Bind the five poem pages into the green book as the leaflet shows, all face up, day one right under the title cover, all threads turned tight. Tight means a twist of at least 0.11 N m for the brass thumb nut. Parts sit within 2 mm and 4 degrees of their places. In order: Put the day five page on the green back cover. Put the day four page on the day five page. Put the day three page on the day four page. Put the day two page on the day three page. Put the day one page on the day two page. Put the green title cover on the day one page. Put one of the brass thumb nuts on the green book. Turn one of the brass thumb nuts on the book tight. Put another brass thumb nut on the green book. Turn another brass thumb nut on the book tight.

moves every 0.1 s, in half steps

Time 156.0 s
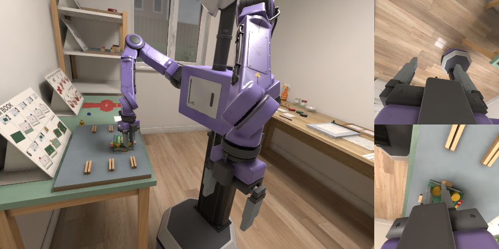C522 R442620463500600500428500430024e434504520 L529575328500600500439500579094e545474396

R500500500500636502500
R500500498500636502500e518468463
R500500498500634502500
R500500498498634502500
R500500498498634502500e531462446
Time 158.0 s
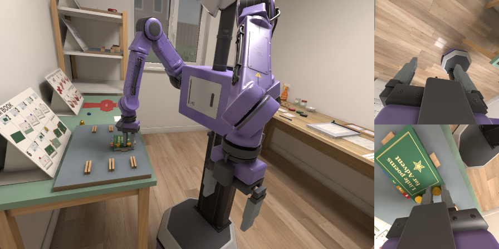C522 R442620463500600500600500493024e460485481 L530575327500600500439500579094e545474396

R500502502500526500500
hold
R502500500
R500498500500492502500
R500498500500452500500
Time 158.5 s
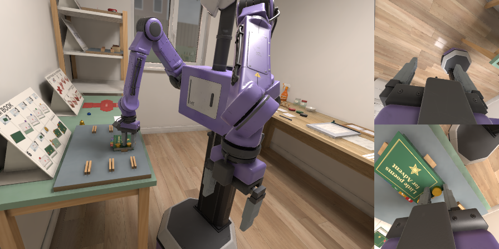C522 R442620463500600500598500483034e460485480 L529575327500600500439500579094e545474396

R500500500502404500500
R500500500502370500500e474502528
R500500500500358500500
R500500500500356500500
R500500502500358500500
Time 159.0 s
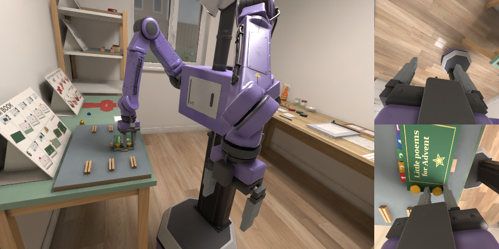C522 R442620463500600500574500567034e455486486 L529575327500600500439500579094e545474396

R500500500500358500500
R502500500502358500500e460514550
R500500500502358500500
R498500500502358500500
R498500500500358498500
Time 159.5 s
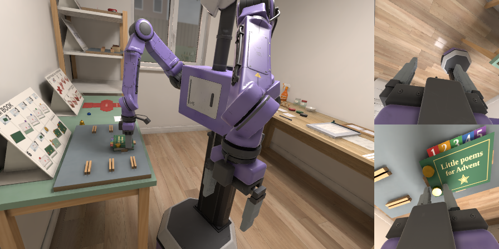C522 R442620463499600500474499597034e447489497 L529575327500600500439500579094e545474396

R500500500500358498500e455532565
R500500500500358500500e457536567
R500498500500358500500
R500500500500358500500
R500500500500358500500e470538552
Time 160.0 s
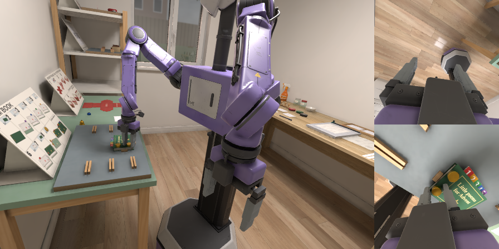C522 R442620463500600500402500520034e438496511 L529575328500600500439500579094e545474396

R500500500500356500500
R500500500500356500500e477540544
R500500500500356500500
R500500500500358500500e485536536
R500498500500358500500
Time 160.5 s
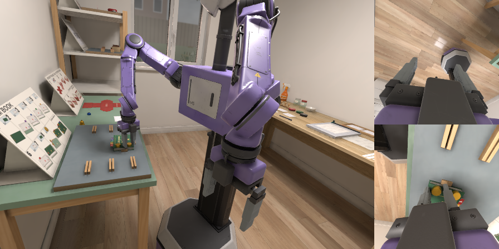C522 R442620463500600500438500421034e433505520 L529575328500600500439500579094e545474396

R500500500500358500500e488534531
R500498500500356500500
R500500500500356500500e490532527
R500500500500356500500
R500500500500356500500e493530522
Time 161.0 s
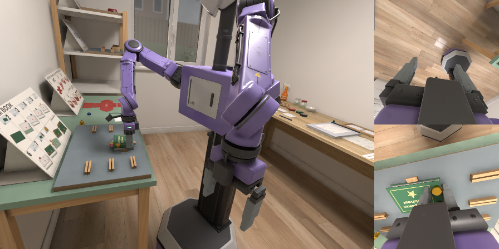C522 R442620463500600500543500410034e431512526 L529575327500600500439500579094e545474396

R500500500500356500500
R500500500500366500500
R502500500500406500500e497518513
hold
hold
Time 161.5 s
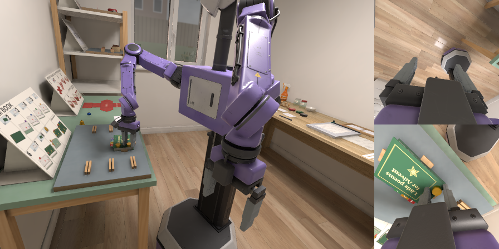C522 R442620463500600500596501473034e430516530 L529575328500600500439500579094e545474396

hold
R500500500500500500500
hold
hold
R500500502500500500466
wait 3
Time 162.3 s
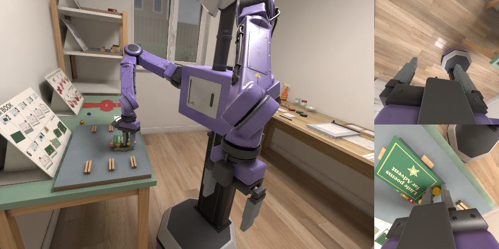C522 R442620463500600500596500474024e430516530 L529575327500600500439500579094e545474396

R500500500500508500500
R500500500500546500500
R500500500500590500500
R500500500500622500500e503480487
R500500500500634500500
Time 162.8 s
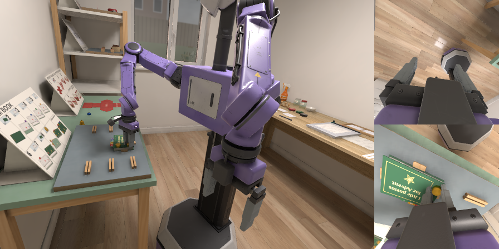C522 R442620463500600500576500435024e431514528 L529575327500600500439500579094e545474396

R500500500500636500500
R500500500500636500500e506474480
R500500500500636502500
R500500500500634502500e508474480
R500500500500634502500
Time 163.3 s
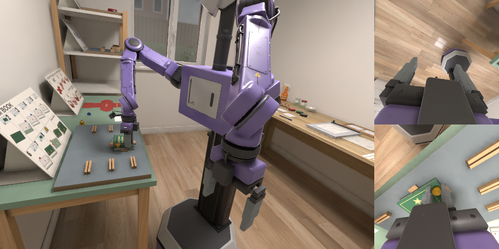C522 R442620463500600500482500402024e432508523 L529575328500600500439500579094e545474396

R500500500500634500500e511472475
R500500500498636500500
R500500500500636502500e513468468
R500500500500636502500
R500500498500636502500
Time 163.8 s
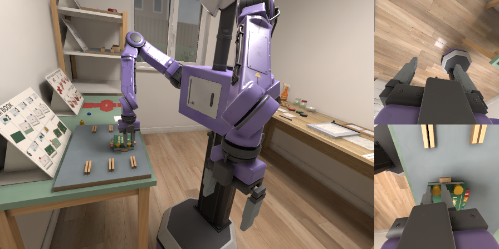C522 R442620463500600501406500466024e435501517 L529575328500600500439500579094e545474396

R500500498498636500500e523464456
R500500498498634502500
R500500498500634502500e528466451
R500500498500634502500
R498500498500636500500
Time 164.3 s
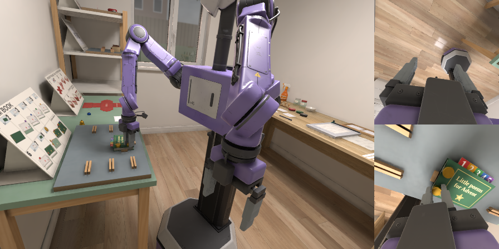C522 R442620463500600500423500564024e441493506 L529575328500600500439500579094e545474396

R498500500500636500500e541468438
R498500500500636502500e542472439
R498500500500634502500
R498500500500634502500
R498500500500634502500
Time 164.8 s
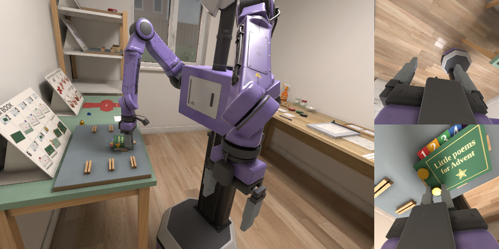C522 R442620463500600500517500599024e450487493 L530575328500600500439500579094e545474396

R498502500500634502500
R498502500500634502500
R498502500500634502500e529496465
R498502500500634500500
R498502500500634500500
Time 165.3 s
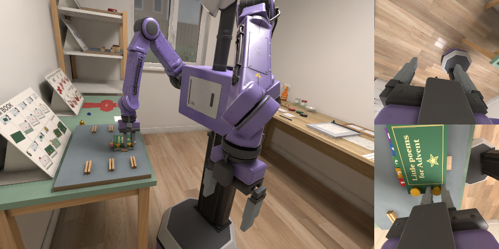C522 R442620463500600500594500535024e457485485 L530575327500600500439500579094e545474396

R498502500500634500500
R500502502502624500500e537500455
R500502502502610500500
R500502502502592502500e538502457
R500502500500576502500
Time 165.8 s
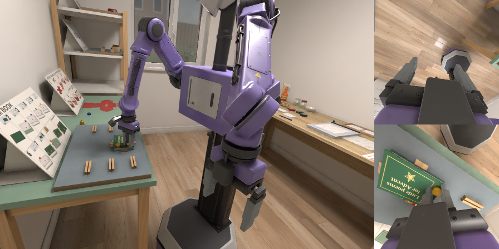C522 R442620463500600500584500446024e463485477 L530575327500600500439500579094e545474396

R500502500500558502500e525504474
R500502500500542500500
R500502500502524500500
hold
hold
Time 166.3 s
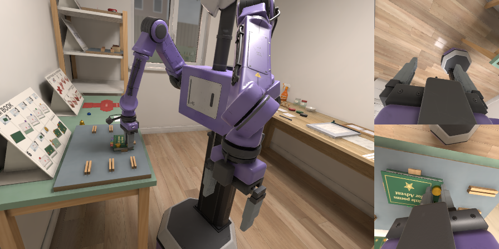C522 R442620463500600500564500423024e467486473 L530575328500600500439500579094e545474396

R500500500500500500500
hold
hold
R500500500500530500500
R500502500500556500500e523506476
R500502500500554500500
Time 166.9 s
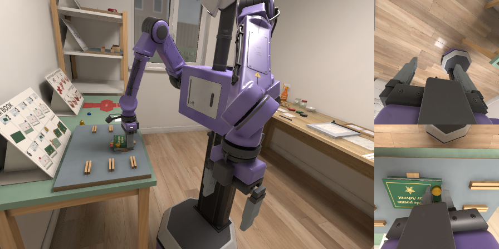C522 R442620463500600500547500412024e468486472 L529575328500600500439500579094e545474396

hold
hold
hold
R500500500500502500514
hold
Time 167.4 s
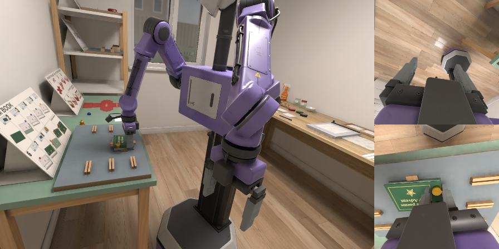C522 R442620463500600500541500409038e470486470 L529575328500600500439500579094e545474396

hold
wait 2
R500490502
R500476502500498500522
R498452502500494500500
R493436504500486500500
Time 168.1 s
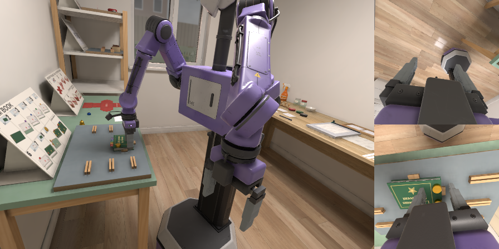C522 R442616463500600500541500409060e473484471 L529575327500600500439500579094e545474396

R480430511500466500500
R469436517500446500500
R460446521500432500500
R456452522500428500500
R456456522502428500500
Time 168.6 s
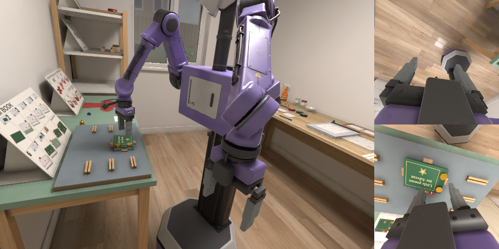C522 R435603466500600500573500432060e478477480 L529575328500600500439500579094e545474396

R458456522502430500500
R458456522502432500500
R462460521500434500500
R465466518500444500500
R474474514500456500500
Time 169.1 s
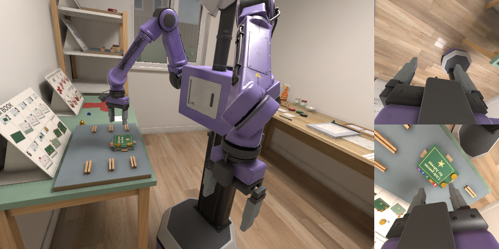C522 R426593471500600500597500477060e475473491 L529575327500600500439500579094e545474396

R483482508500472500500
R491490504500486500500
hold
hold
R500500500500500500500
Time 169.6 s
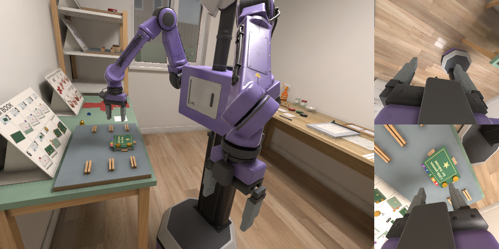C522 R424591472500600500600500490060e474472493 L529575327500600500439500579094e545474396

hold
hold
hold
hold
hold
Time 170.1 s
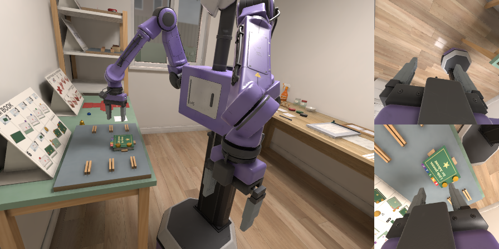C522 R424591472500600500600500490060e474472493 L529575327500600500439500579094e545474396

done
